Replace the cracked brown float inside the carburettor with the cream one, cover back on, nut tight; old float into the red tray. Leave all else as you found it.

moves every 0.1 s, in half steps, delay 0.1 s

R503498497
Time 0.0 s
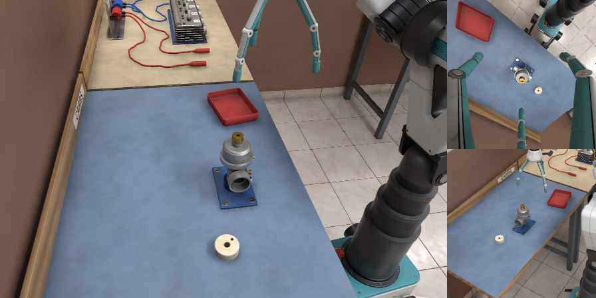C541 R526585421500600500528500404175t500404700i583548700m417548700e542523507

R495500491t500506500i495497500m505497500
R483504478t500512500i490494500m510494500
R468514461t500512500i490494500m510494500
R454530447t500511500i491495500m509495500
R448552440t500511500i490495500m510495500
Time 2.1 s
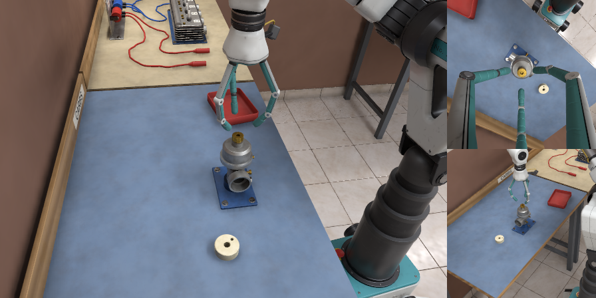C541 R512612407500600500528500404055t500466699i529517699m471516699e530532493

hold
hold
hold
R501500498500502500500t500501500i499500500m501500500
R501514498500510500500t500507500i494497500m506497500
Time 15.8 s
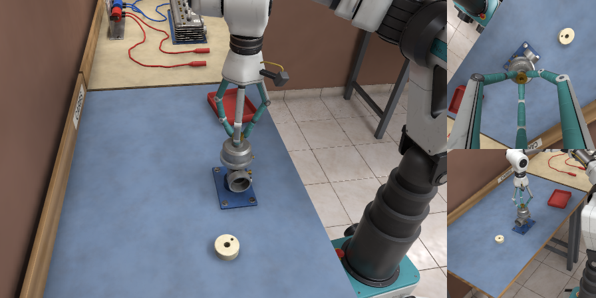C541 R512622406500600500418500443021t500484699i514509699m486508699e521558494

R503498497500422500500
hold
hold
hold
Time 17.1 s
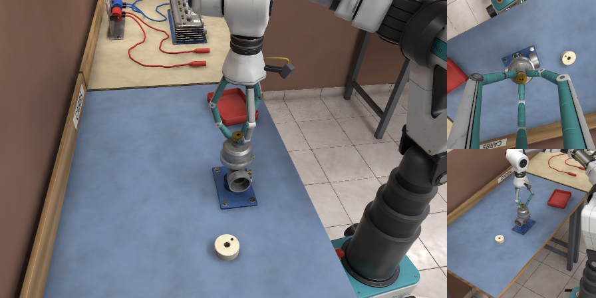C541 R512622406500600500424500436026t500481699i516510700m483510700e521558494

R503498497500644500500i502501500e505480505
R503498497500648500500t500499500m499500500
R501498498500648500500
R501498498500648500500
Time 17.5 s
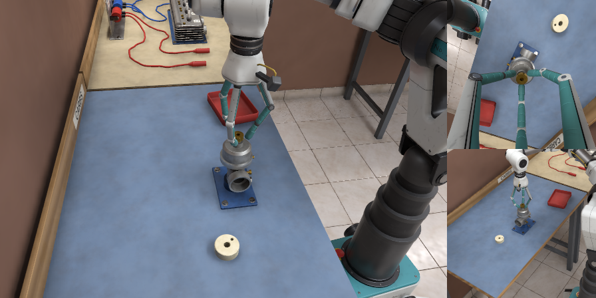C541 R512622406500600500400500505030t500479699i518511700m482510700e521554493

R502498499500648500500
R501496498500650500500e507484504
R502496499500650500500
R502498499501650502500
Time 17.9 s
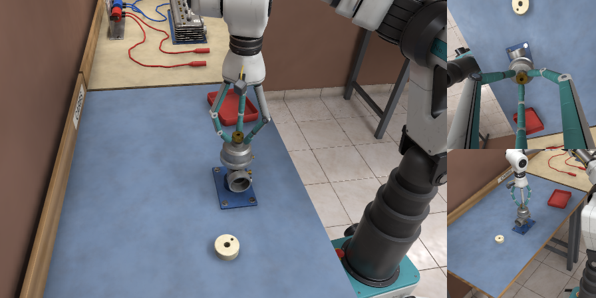C541 R512622406500600500433500575030t500479699i518511700m482510700e522552494

R502498499501650502500
R503498497501648502500e506478500
R503498497500648500500
R501498498500648500500
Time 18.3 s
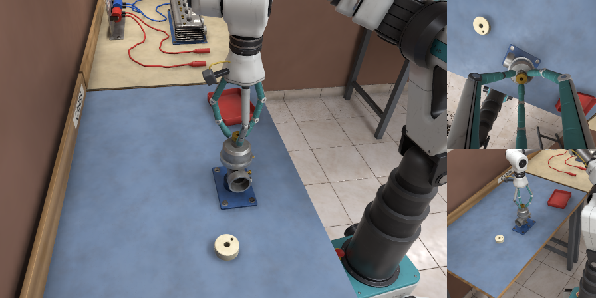C541 R512622406500600500506500600030t500479699i518511700m482510700e523549493

R502498499498650501500
R502498499500650500500e508480506
R502498499500650500500
R502496499500648500500
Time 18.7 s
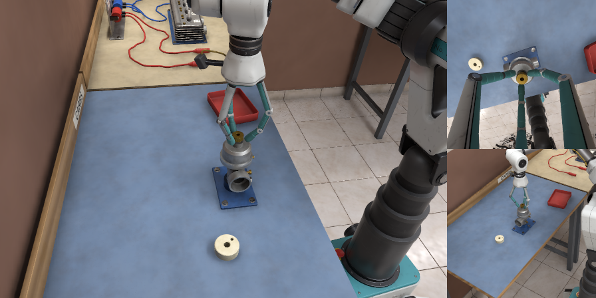C541 R512622406500600500575500566030t500479699i518511700m482510700e524546494

R502498499500648500500
R502498499500648500500e509478502
R504498499500650500500
R504498499501650502500
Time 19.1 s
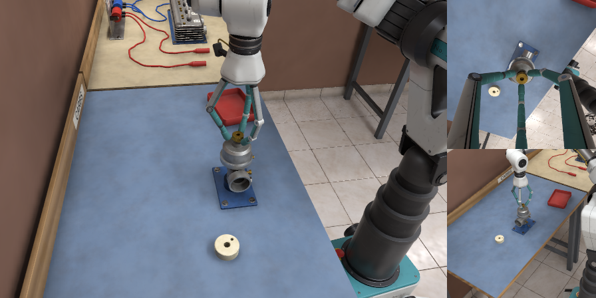C541 R512623406500600500600500494030t500479699i518511700m482510700e525542493

R504498499500650500500
R504498499500650500500e512470497
R502498499500646500500
R502496499500632500500
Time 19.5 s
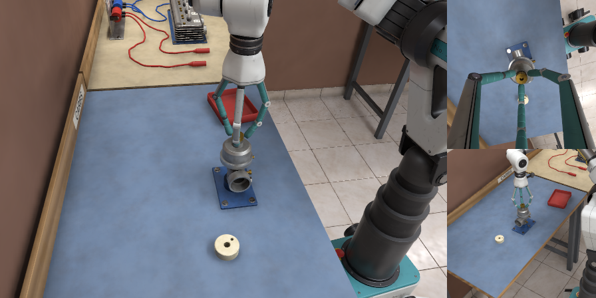C541 R512623406500600500565500424030t500479699i518511700m482510700e527538493

R504496499500612500500
R502498499500578500500
hold
hold
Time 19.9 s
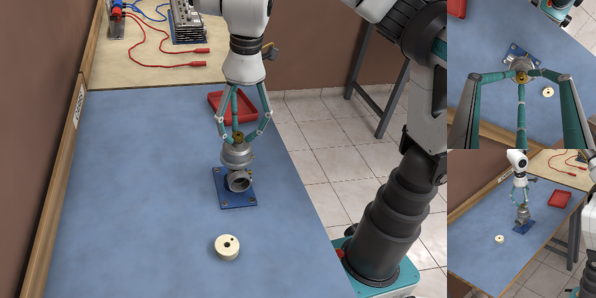C541 R512622406500600500518500402030t500479699i518511700m482510700e528535492

hold
hold
hold
R503496497500498500500t500502500i497498500m503499500
Rt500504500i495497500m505497500
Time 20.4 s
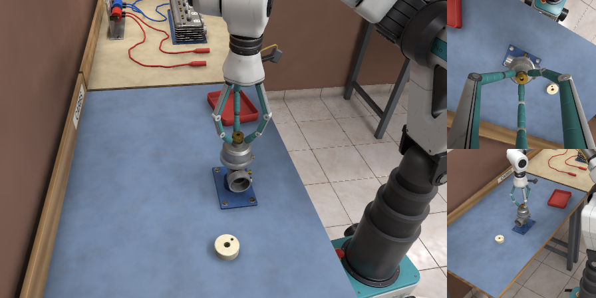C541 R512622406500600500510500400030t500479699i518511700m482510700e528535492

R503498497500496500500t500504500
R502498499500492500500t500504500i495497500m505497500
R502498499500468500500t500503499i495497498m505497498
R502498499500442500500t500507498i490494496m510495496
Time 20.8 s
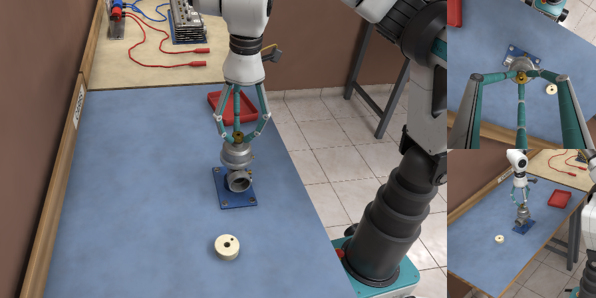C541 R512622406500600500511500401023t500482700i515509700m485509700e528535492

R502498499500406500500t500511496i486491494m515492494
R502498499500382500500m515493494
R501498498501364502500i487490495e491524507
R501498498501356502500t500509497
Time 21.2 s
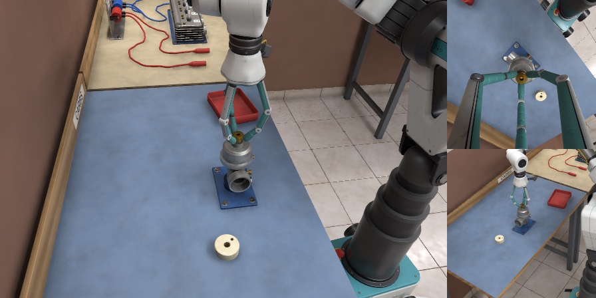C541 R512622406500600500557500418021t500483699i514510700m485508699e526539493

R501496498501352502500i487489494
R501498498500352500500
R501498498500350500500
R501496498500350500500e493524504
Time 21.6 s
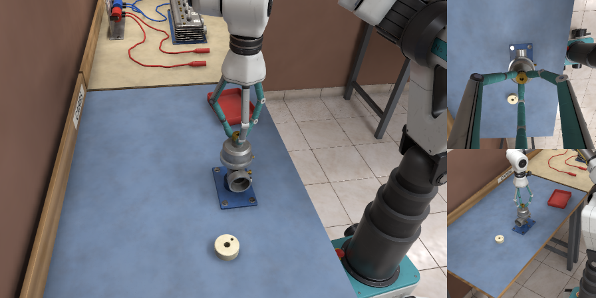C541 R512622406500600500596500471021t500483699i514509700m486508699e525542493

R501496498501350502500
R501496498501352502500
R501496498500352500500m515494495
R501496498500352500500e493526504
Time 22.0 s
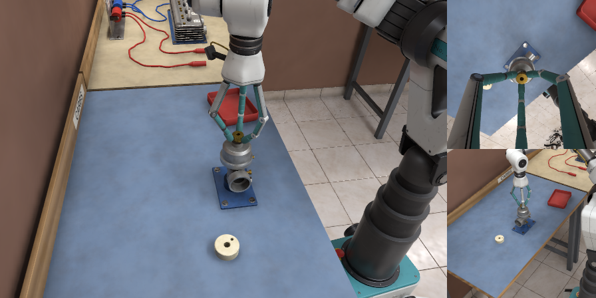C541 R512622406500600500583500556021t500483699i514509699m486508699e524546493

R501496498500350500500
R503496497500350500500
R503498497500350500500e495520505
R501496498500350500500
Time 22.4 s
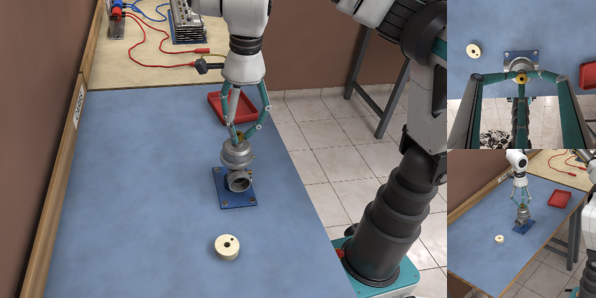C541 R512622406500600500528500596021t500484699i514509699m486509699e523549494

R503496497500350500500
R503496497500350500500
R503496497500352500500e497518505
R503496497500352500500i488488495
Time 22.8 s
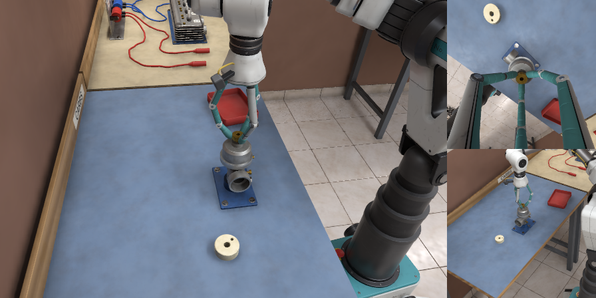C541 R512622406500600500443500582021t500483699i514509699m486508699e522553493

R503496497500352500500
R503498497500350500500
R503496497500350500500e498518507
R503496497500350500500
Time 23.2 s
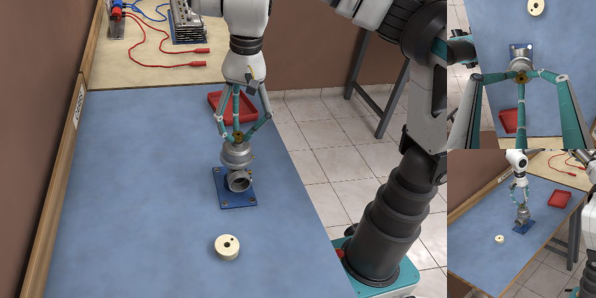C541 R512622406500600500402500518021t500483699i514509699m486508699e521556493

R503496497500350500500
R503496497500352500500e499514504
R504496499500366500500
R504496499500386500500
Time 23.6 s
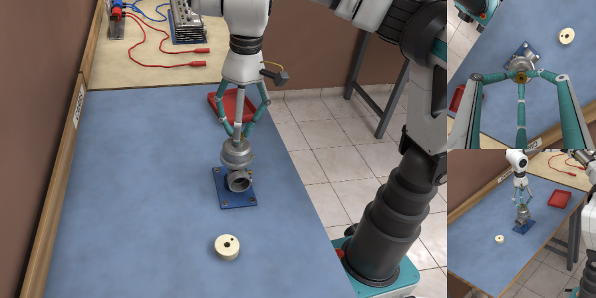C541 R512622406500600500418500443021t500483699i515508699m486508699e521557493

R504498499500424500500
R504498499500456500500
hold
hold
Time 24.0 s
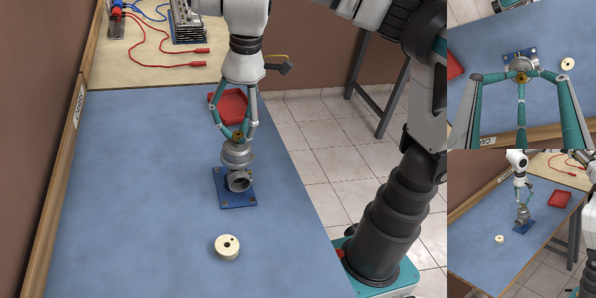C541 R512622406500600500448500415021t500483699i515508699m486508699e521559494

hold
hold
R504496499502502499500t500507498i490492496m511496496
R503496497502508499500t500502500i497497499m504499499
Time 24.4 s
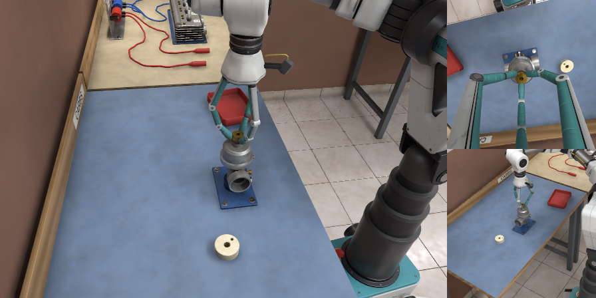C541 R512622406500600500449500414021t500483699i515508699m486508699e521559494

R503496497502532499500t500499500i501500500m499500500
R503498497500562500500t500499500i501500500m499500500
R504498499500596500500t500498500i502501500m499501500
R504498499501620502500m499500500e504488507
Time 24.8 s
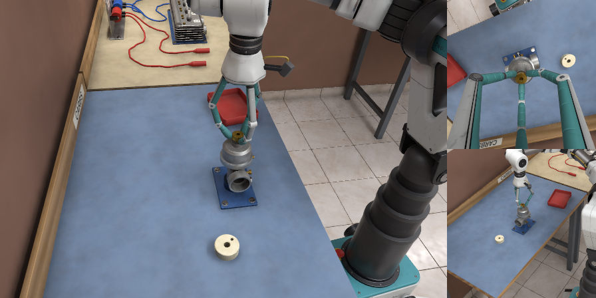C541 R512622406500600500429500430025t500481699i516509700m484510700e521558493

R504498499501636502500
R504498499501644502500t500501500
R503496497498648501500
R501498498498648501500e504490507
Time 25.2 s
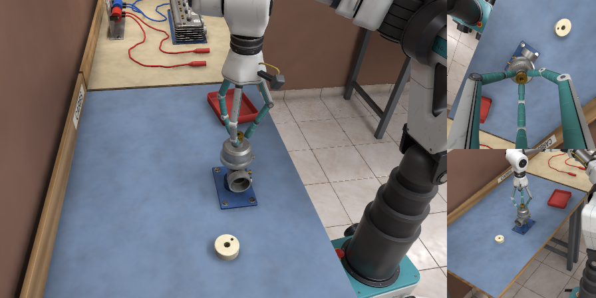C541 R512622406500600500400500495027t500481699i517510700m483510700e521556493

R501498498500650500500
R501498498500650500500
R503498497500650500500
R502498499500650500500
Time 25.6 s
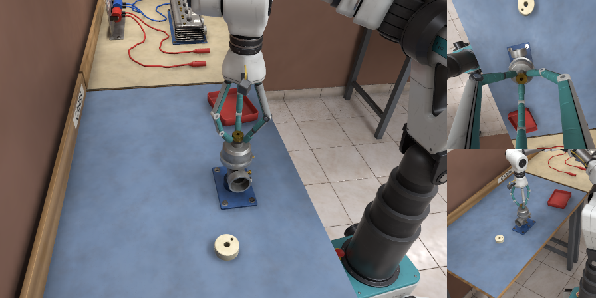C541 R512622406500600500427500568027t500481699i517510700m483510700e521554493

R502498499500648500500
R502498499501648502500e508476506
R503498497501648502500t500499500i501501500m499501500
R503496497501650502500
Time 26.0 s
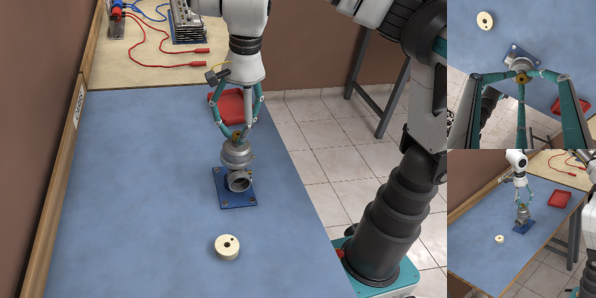C541 R512622406500600500486500599027t500481699i517510700m483510700e522553494

R503496497500650500500t500498500
R502496499500650500500m499500500e507478504
R502498499500650500500
R502498499501650502500
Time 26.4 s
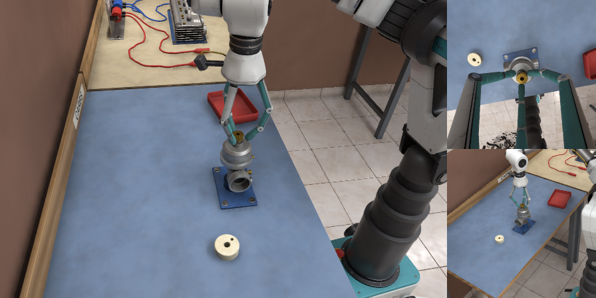C541 R512622406500600500568500573030t500479699i518511700m481511700e523548493

R502498499501650502500
R502498499500648500500e508480506
R502498499500648500500
R502498499500648500500
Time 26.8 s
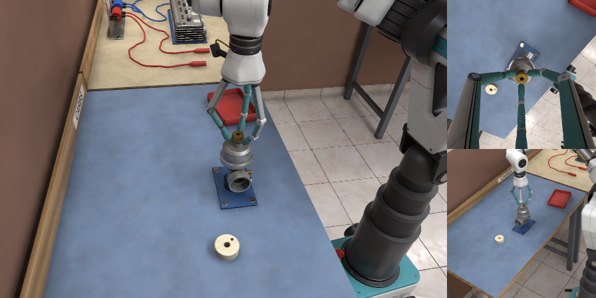C541 R512622406500600500600500503030t500479699i518511700m481511700e524544493

R502498499500650500500
R502498499500650500500
R504498499500650500500e511472503
R504498499501646502500
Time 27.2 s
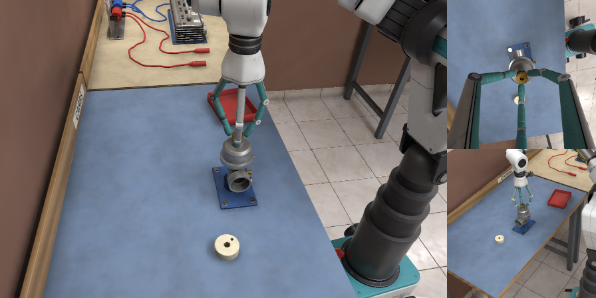C541 R512622406500600500572500431030t500479699i518511700m481511700e525541493

R504496499501632502500
R504498499500612500500
R502498499500578500500
hold
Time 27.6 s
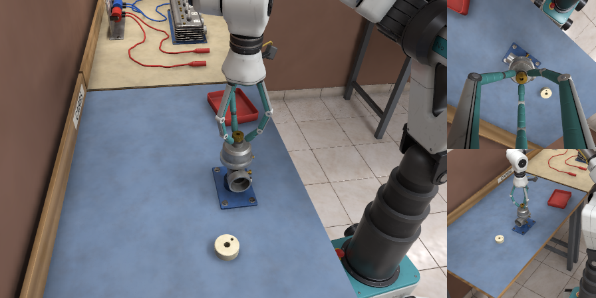C541 R512622406500600500517500402030t500479699i518511700m481511700e527537492

hold
hold
hold
hold
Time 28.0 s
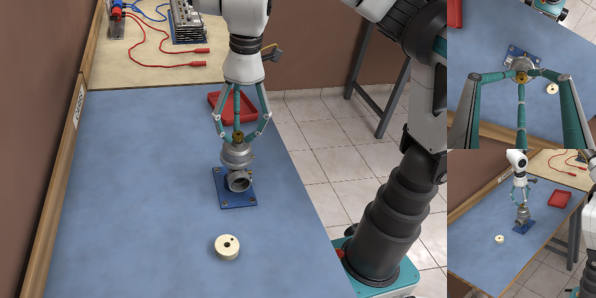C541 R512622406500600500509500400030t500479699i518511700m481511700e527537492

Rt500502501i497498500m503498500
R503498497500498500500t500504501i495497500m505497500
R503498497500496500500t500505500i495497500m505497500
R504498499500490500500t500506500i499500500m506497500
R504498499500470500500t500504499i495497498m505498498
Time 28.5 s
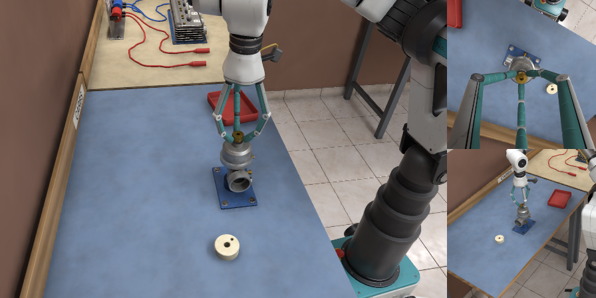C541 R512622406500600500510500401023t500482700i516509700m484508700e527537492

R504498499500442500500t500508497i490494496m510495496
R503498497500408500500t500509497i488493496m512494495
R501498498500380500500t500508497i490493496
R501498498500362500500e491526507
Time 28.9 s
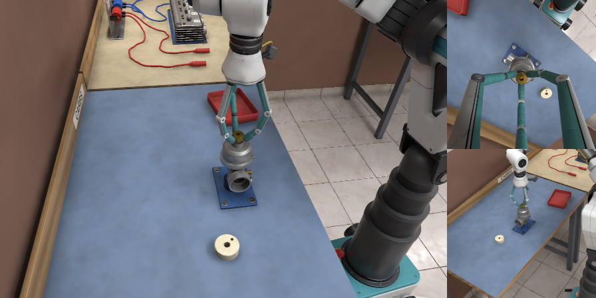C541 R512622406500600500541500409021t500483700i514509700m485508700e526540493

R501498498500354500500
R501498498500352500500
R501498498500352500500
R501498498500352500500e493524506
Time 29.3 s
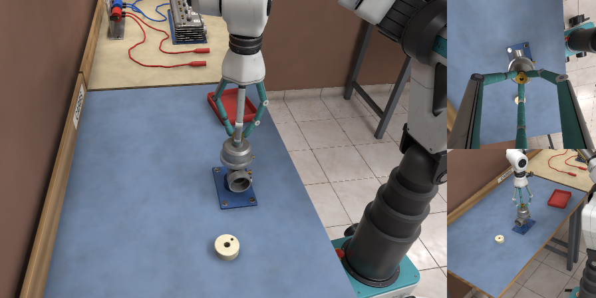C541 R512622406500600500593500462021t500483699i515509699m485508700e524543493

R501498498500350500500t500509498i489493496m513494496
R503498497500350500500i488492496
R503498497500350500500t500509497m513494495
R503498497500350500500m514493495e495520504
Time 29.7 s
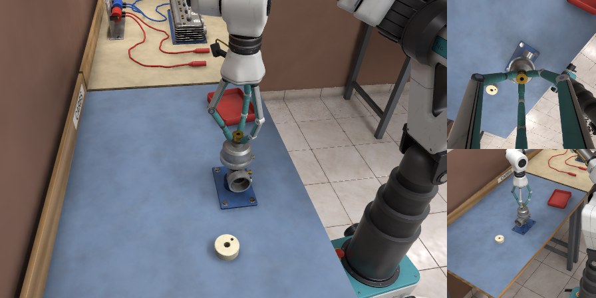C541 R512622406500600500592499539021t500484699i515509700m485508700e523547493

R504498499500350500500i487492495
R504498499498350501500
R504498499498350501500i486491495
R501498498500350500500t500509497m515492494
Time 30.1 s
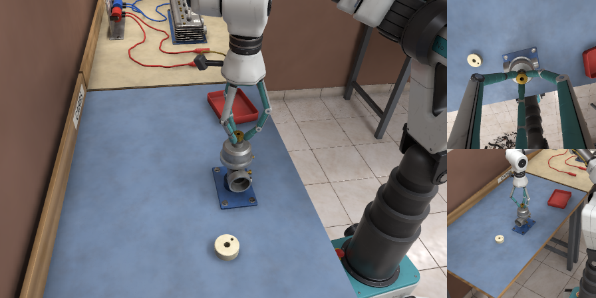C541 R512622406500600500537500593021t500484699i515509699m485509700e522550494

R503498497500350500500e497518503
R503498497500350500500t500510497
R503498497500350500500
R504498499500350500500i486490494m516492494
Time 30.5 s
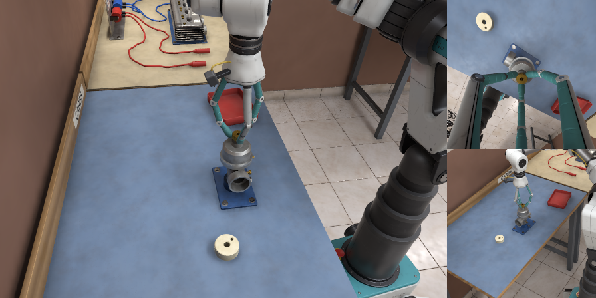C541 R512622406500600500460500592021t500484699i514509699m485509700e522553493

R503498497500350500500e497518503
R503498497500350500500
R504498499500350500500
R504498499500350500500
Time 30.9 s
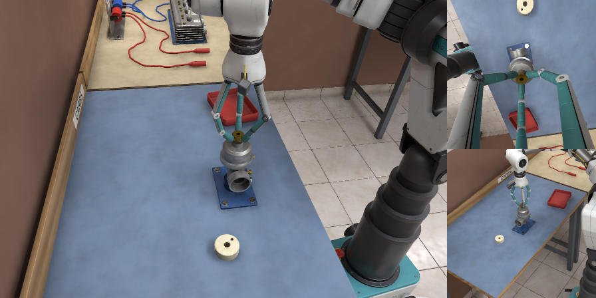C541 R512622406500600500407500536021t500484699i514509699m485509700e521555493

R502498499500350500500e499514502
R502498499500350500500
R502498499500354500500
R502498499500368500500
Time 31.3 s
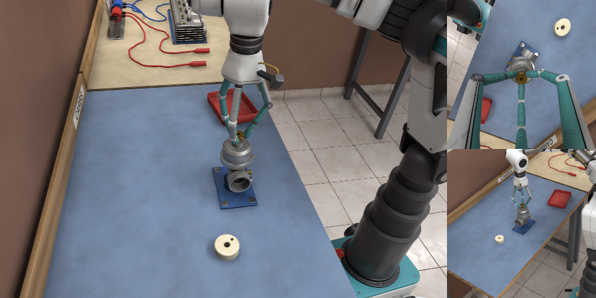C541 R512622406500600500409500458021t500484699i514509699m485508700e521557493

R501498498500388500500
R503498497500422500500
hold
hold
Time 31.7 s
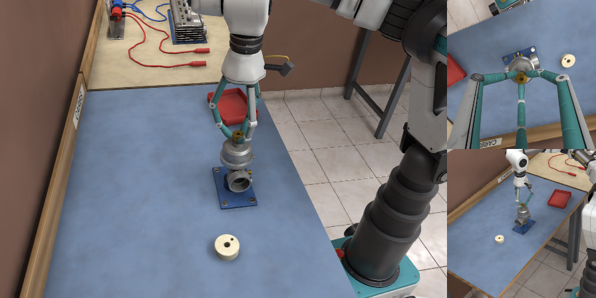C541 R512622406500600500445500416021t500483699i514508699m485508699e520559493

Ri487492495m517492494
hold
hold
Rt500508498i490494497m512494496
R504498499500506500500t500503499i497498499m504498499
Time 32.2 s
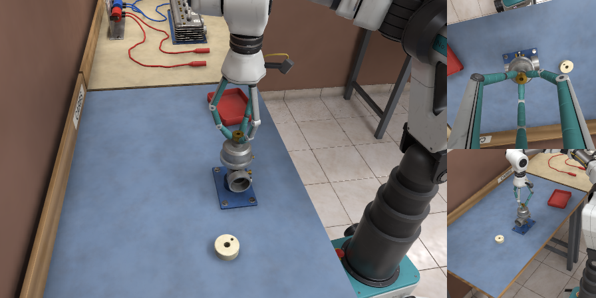C541 R512622406500600500450500414021t500483699i514509699m485508700e520559493

R502498499500530500500t500499500i501500500m499500500
R502498499500560500500t500499500i501501500m499501500e502490501
R501498498500592500500t500498500i501501500m499501500
R501498498500616500500t500498500i502501500m499501500
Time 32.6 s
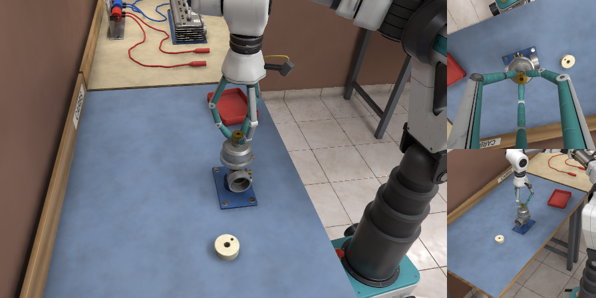C541 R512622406500600500430500428025t500481699i516510699m483509700e521558493

R501498498500628500500t500498500i502501500m499501500
R504498499500634500500m498501500
R504498499500636500500e504488505
R504498499500638500500t500499500
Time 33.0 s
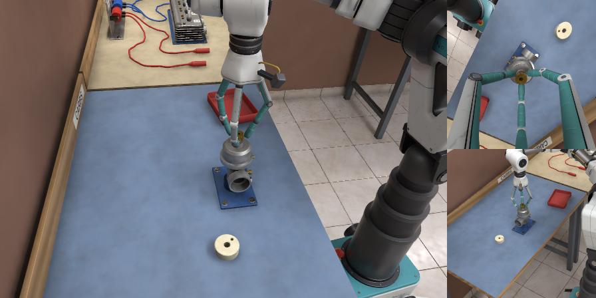C541 R512622406500600500401500489029t500479699i518510699m481511700e521557493

R504498499500638500500i501500500
R502498499500638500500
R502496499500638500500e505482505
R501498498500638500500
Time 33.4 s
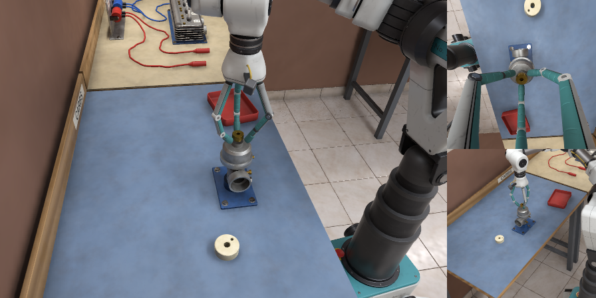C541 R512622406500600500419500558031t500478699i519510700m481511700e521555494

R503498497500638500500
R503498497500638500500
R502498499500638500500
R502498499500638500500e506484500
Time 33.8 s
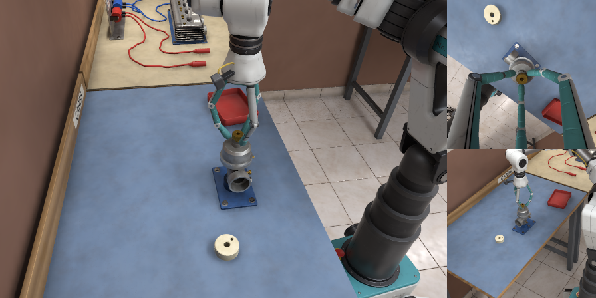C541 R512622406500600500478500598031t500478699i519510700m481511700e522552494

R502496499501638502500
R502498499501636502500
R503498497500626500500
R504498499500608500500
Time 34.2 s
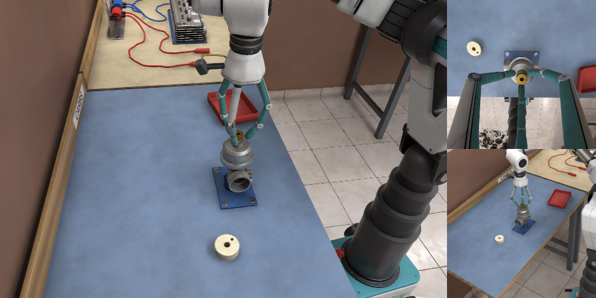C541 R512622406500600500540500592031t500478699i519510700m481511700e523550494

R504498499500574500500
R501496498500542500500
hold
hold
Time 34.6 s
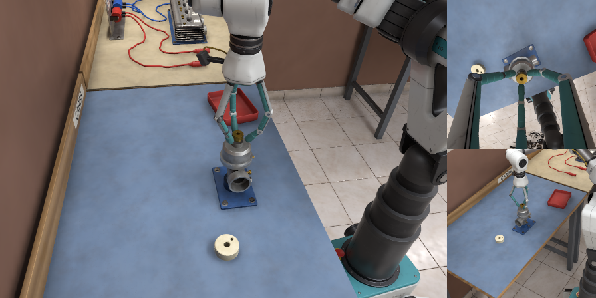C541 R512622406500600500573500568031t500478699i519510700m481511700e523548494

R502498499
hold
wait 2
Rt500505500i495498500m505497500
R504498499500498500500
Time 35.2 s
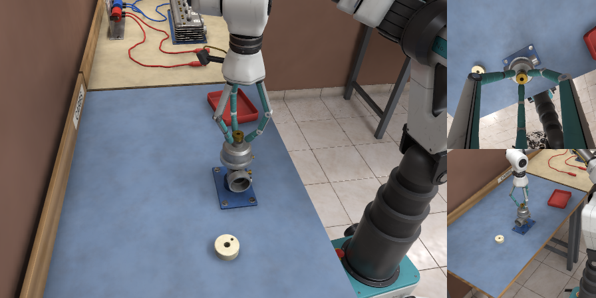C541 R512622406500600500573500568028t500480699i518510700m482510700e523548494

R504498499500496500500t500505500i496498500m505497499
R503498497500492500500t500501500i498499499m503499499
R503498497500470500500t500505498i493496497m508496497e500502500
R501498498500442500500t500506498i491495497m509495497
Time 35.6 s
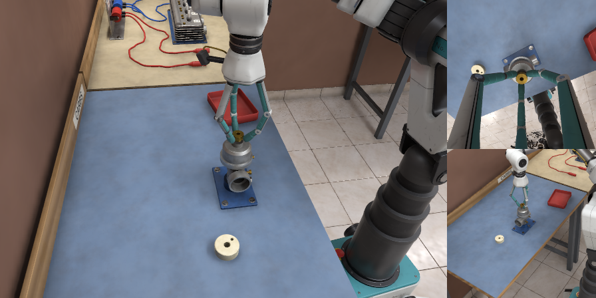C541 R512622406500600500570500571023t500483699i516509700m485508700e523549494

R502498499500410500500
R504498499500386500500i492494497m509496497
R504498499500370500500e497514505
R503498497500364500500
